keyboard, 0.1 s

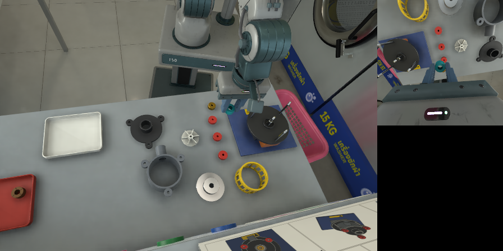R 168 487 315, 1 100 1, -99 1 -10, 26. Camera 1463, 10 88 46, 99 -11 0

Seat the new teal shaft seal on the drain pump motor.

> d23 r2 w2 q1 x3
